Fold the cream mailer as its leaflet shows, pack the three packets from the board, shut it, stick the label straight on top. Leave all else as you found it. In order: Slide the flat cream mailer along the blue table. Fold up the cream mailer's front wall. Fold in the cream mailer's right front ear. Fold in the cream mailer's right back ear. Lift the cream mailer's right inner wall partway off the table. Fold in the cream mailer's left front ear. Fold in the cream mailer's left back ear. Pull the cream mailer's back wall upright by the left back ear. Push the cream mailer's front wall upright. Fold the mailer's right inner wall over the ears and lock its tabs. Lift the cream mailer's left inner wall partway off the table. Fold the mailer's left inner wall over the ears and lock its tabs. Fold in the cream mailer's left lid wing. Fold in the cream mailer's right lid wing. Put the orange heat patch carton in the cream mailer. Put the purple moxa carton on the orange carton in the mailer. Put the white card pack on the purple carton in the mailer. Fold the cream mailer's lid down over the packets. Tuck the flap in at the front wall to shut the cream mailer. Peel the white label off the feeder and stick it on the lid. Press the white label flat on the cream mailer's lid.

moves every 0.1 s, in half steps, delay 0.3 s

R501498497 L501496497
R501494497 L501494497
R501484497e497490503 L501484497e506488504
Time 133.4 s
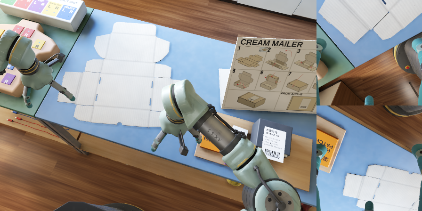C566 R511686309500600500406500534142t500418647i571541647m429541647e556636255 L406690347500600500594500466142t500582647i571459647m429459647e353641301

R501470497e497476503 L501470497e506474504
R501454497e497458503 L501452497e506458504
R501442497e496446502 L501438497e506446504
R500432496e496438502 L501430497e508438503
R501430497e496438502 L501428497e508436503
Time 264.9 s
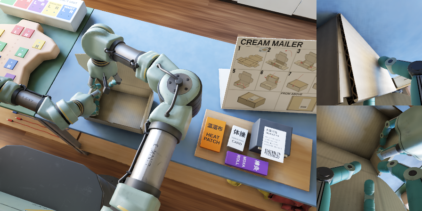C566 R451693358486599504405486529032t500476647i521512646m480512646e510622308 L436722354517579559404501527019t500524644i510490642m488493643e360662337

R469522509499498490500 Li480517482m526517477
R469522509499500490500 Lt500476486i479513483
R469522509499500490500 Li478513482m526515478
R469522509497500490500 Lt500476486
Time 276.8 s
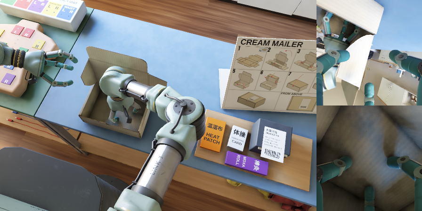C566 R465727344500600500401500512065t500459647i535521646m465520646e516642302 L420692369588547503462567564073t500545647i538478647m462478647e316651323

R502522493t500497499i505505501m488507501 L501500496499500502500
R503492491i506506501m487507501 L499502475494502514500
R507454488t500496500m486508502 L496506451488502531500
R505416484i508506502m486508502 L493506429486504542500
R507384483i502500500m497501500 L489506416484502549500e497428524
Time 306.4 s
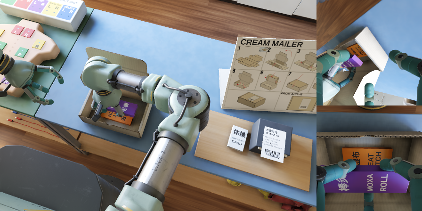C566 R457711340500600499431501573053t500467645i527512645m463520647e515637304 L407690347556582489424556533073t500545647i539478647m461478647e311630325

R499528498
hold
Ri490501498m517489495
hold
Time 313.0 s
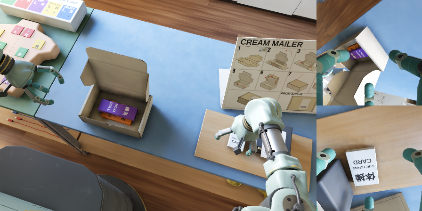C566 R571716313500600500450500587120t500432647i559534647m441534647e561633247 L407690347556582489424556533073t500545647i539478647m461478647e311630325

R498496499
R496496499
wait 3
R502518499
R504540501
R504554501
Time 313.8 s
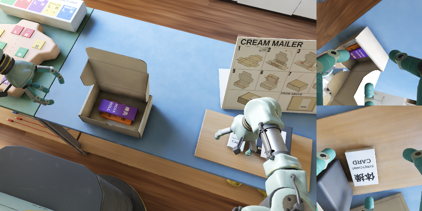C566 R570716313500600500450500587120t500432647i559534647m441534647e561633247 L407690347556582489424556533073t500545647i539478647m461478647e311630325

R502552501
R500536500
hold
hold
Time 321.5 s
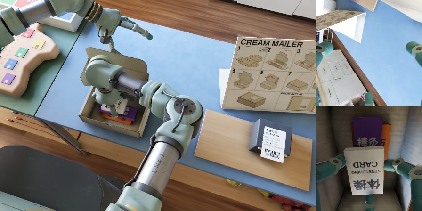C566 R457715344500600499427500431070t500452646i527517646m458526647e513645303 L481670384574566487444552436127t500572646i562464647m438464647e382629347

hold
hold
hold
hold
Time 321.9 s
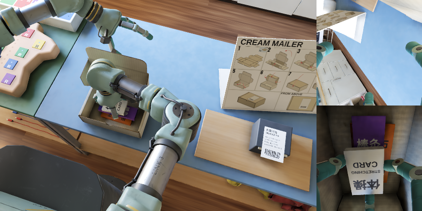C566 R457718344500600500427500431070t500452646i527517646m458526647e513648302 L481670384574566487444552436127t500572646i562464647m438464647e382629347

R501498498
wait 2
R501500498t500505500i492495498m507498500
R501502498t500501500i499500500m500500501
Rt500499500i501501500m499501500
R499502498
hold
R499494496
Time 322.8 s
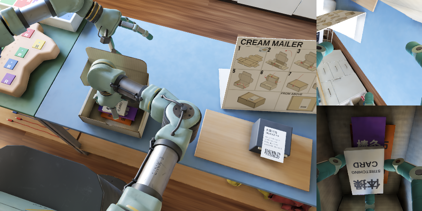C566 R458719344500600500427500431073t500451647i529518646m456527647e513649302 L481670384574566487444552436127t500572646i562464647m438464647e382629347

R499476496i499499500
R499456496
R500428494
R499410484499502502500m501499500
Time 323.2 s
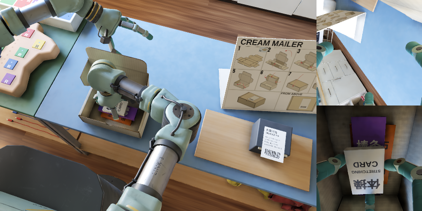C566 R457718344500600500427500431074t500451647i529518646m456527647e513649302 L481670384574566487444552436127t500572646i562464647m438464647e382629347

R499410461494508508500i499498499m502498500
R497420436488516514500t500501500i505502500m504497500
R493436416484522522500t500503500i511505501m503497500
R490450407485526527500i511506501
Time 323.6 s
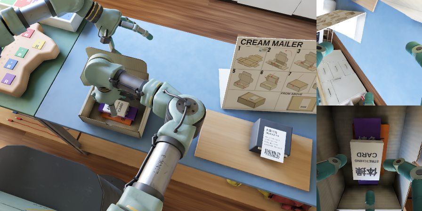C566 R457709343499600500427499432073t500451647i529518646m457527647e515643303 L481670384574566487444552436127t500572646i562464647m438464647e382629347

R486466412493524531500
R481480422504522532500
R474492435514518533500
R469500447525516534500
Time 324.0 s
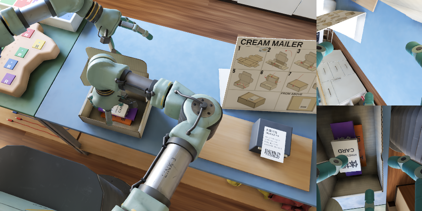C566 R456699331488599494421487441076t500453647i538522647m460524647e522636300 L481670384574566487444552436127t500572646i562464647m438464647e382629347

R467506454531516534500
R466508458534516536500
R464508459534516536500
R464508459536514535500e523600409
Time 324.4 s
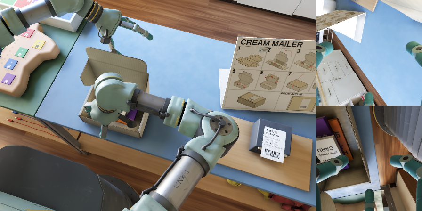C566 R452698321470595504418476447077t500454647i540523647m460524647e532642291 L481670384574566487444552436127t500572646i562464647m438464647e382629347

R464508459536514535500
R465510460535514533500
R466514464533516532500
R469518468532514530500
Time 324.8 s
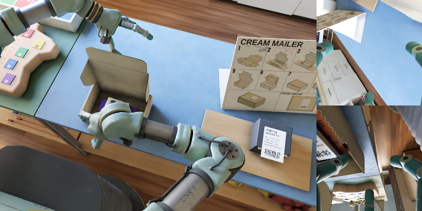C566 R446699316454586524419471449077t500454647i540523647m460524647e538655279 L481670384574566487444552436127t500572646i562464647m438464647e382629347

R478532482527512525500
R486546496520508519500
R495564512
R503572522
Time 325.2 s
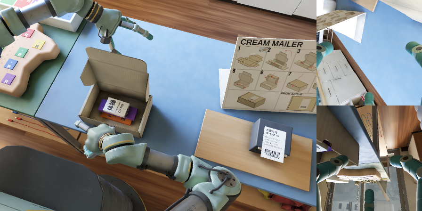C566 R441702311443571541421466450077t500454647i540523647m460524647e538671264 L481670384574566487444552436127t500572646i562464647m438464647e382629347

R504558520
hold
hold
hold
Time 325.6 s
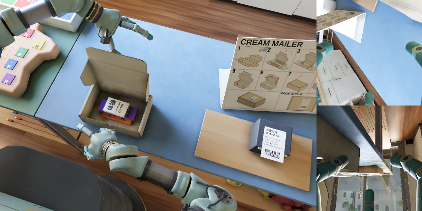C566 R440711313440565547422464450077t500454647i540523647m460524647e537679253 L481670384574566487443552436127t500572646i562464647m438464647e382629347

hold
hold
hold
hold
R498498501
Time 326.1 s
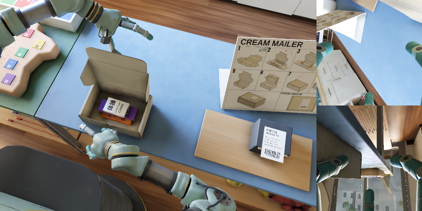C566 R440714314440564547421464450077t500454647i540523647m460524647e536680251 L481670384574566487444552436127t500572646i562464647m438464647e382629347

hold
hold
R498498499
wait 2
R500498508t500503500i497498500m503498500 L496496487
R503496518t500506499i492495499m508495499 L492496475
R504496520t500502500i497498500m503498500 L488496466
Rt500499500i502501500m499500500 L486498460498500501500
L477502444489496499500
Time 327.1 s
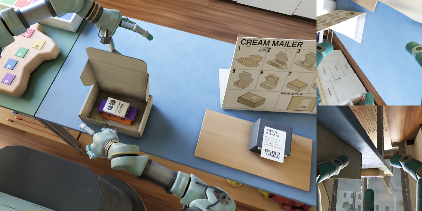C566 R440714315440564547421464450074t500455647i539522647m461523647e536680252 L481670383574566487443552436127t500572646i562464647m438464647e382629347

L472506429479494498500
L467518424468488499500e441514499
L468528428463484501500e447514497
L471538440459480504500e461516497
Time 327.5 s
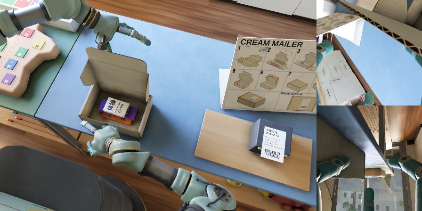C566 R441714317440564547422464450072t500456646i538522646m462522647e536679254 L479671377575565487444550434127t500572646i562464647m438464647e376629347

L476546449456478507500e474522496
L479554458457476509500e482526495
Rt500499500 L481558466457474509500t500502500e488526495
L480562475457476511500t500503500e496532495
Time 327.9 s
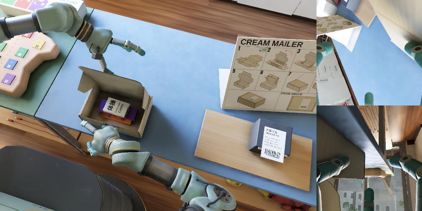C566 R441714317440564547421464450073t500456646i539522646m462522647e536679254 L474675367576563481450536421126t500570647i562464647m438464647e367630347

L477566478456480513500t500505499
L470576484454488514500t500509499
L463584488454494514500t500512498e519574486
L458590492454500514500t500515497e527592477
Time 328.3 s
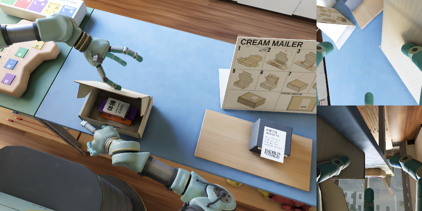C566 R441714317440564548421464450073t500456646i539522646m462522647e536679253 L471683363576561476461513409122t500565648i562464647m438464647e364633347

Rt500498501 L456574501455500511500t500510497e532588476
L465554500467502508500
Rt500497501
Lt500502499
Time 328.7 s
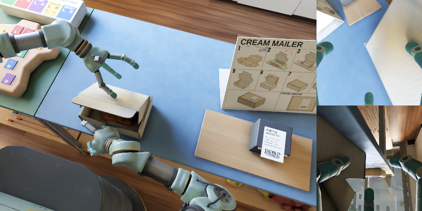C566 R441714317440564548421464450072t500456646i539522646m462522647e536679253 L466695361572559463465486408128t500574647i562464647m438464647e365642345

Rt500497500 Lt500500499
Lt500499500
Lt500498501
R497494497501500502500t500497500 Lt500497502
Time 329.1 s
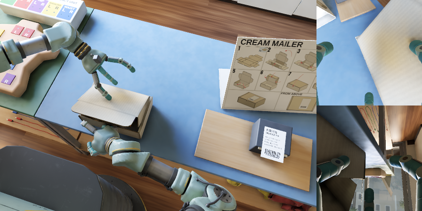C566 R441714317440564548421464450073t500456647i539522646m462522647e536679253 L462701361570556456465474410131t500577645i562464647m438464647e369650342

R487464477497494511500 Lt500496502
R476428457494488523500t500497500 Lt500495501
R470396444489486533500t500499500
R469378445482486537500t500502500 Lt500496501
R472366456476490537500 L499498496
R476362468469494537500 L499498496
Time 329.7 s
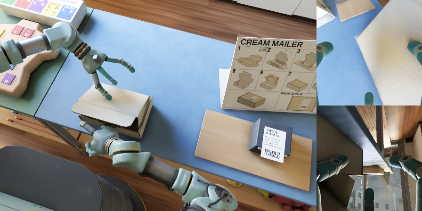C566 R439710315436562546424460449074t500453647i539522646m462522647e538677253 L462701361570556456464474410129t500574646i562464647m438464647e369650342

R486374488465504529500 L502502485508496506500t500499500e487504498
R497396505465512523500 L504506474517492509500e472504498
R510442526465520517500 L508508466529488512500e460496500
R520488540469526516500 L508508466535486512500t500501500
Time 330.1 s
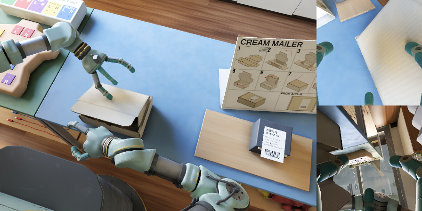C566 R435691307423553535437441450073t500455647i539522646m462522647e543669257 L462701361570556456464474410127t500571647i562464647m438464647e369650342

R528532536472530513500 L510508470538486514500
R530562522478530511500 L508510472537486512500t500502500
R528582502487528506500 L509512474536488510500
R523594487494526502500 L506510479534490508500
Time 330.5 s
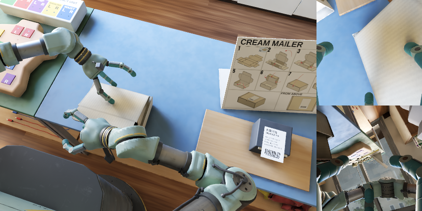C566 R435679310420550533441426468073t500455647i539522646m462522647e545662262 L463703358568565466470483406126t500570647i562464647m438464647e363650342

R510592478505518494500 L505506484525494505500
R499584477512510486500 Lt500501500
R493574483517502480500 Lt500501499
R491568490520496475500 Lm499501500
